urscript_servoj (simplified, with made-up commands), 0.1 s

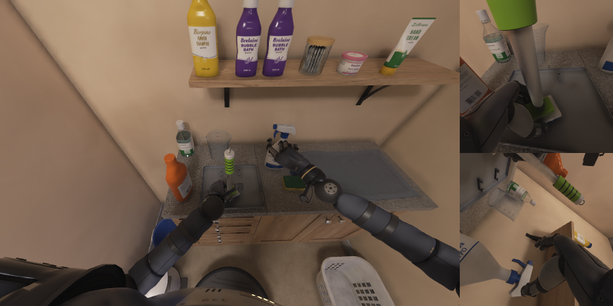R joints 31 53 -56 114 -61 -13 33, 584 -131 1106, 100 5 -4, -4 99 15, 88, tips 15 -5 124, 24 98 125, 6 99 125, -10 40 66, -22 39 59. L joints -1 13 -37 116 -20 -75 84, 456 68 898, 25 -37 -89, -82 -57 0, 49, tips 15 -14 124, 20 -78 125, 4 -78 126, -12 -77 121, -28 -89 109. Torso joints 815. Base. Head 8 47. Camera 129 11 1525, 67 10 -74, 14 -99 0
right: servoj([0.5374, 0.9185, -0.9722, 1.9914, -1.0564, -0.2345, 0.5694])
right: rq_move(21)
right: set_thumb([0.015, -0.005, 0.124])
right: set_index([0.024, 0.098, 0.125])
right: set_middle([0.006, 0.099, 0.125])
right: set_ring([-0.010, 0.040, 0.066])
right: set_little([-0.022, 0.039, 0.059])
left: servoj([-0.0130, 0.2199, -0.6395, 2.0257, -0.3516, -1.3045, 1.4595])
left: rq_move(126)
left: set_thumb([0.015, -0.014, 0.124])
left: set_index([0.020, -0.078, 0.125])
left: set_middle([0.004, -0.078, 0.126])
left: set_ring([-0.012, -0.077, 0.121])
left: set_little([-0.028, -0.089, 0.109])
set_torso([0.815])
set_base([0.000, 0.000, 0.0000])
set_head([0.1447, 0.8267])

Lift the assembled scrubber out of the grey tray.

right: servoj([0.4788, 0.9377, -0.9418, 1.9799, -1.1854, -0.1801, 0.5773])
right: rq_move(20)
right: set_thumb([0.015, -0.004, 0.124])
right: set_middle([0.007, 0.099, 0.125])
right: set_little([-0.021, 0.040, 0.059])
left: servoj([-0.0131, 0.2195, -0.6397, 2.0258, -0.3528, -1.3051, 1.4596])
left: rq_move(166)
left: set_thumb([0.017, -0.050, 0.114])
left: set_index([0.020, -0.057, 0.121])
left: set_middle([0.004, -0.064, 0.122])
left: set_ring([-0.012, -0.074, 0.122])
set_base([0.000, 0.000, -0.0003])
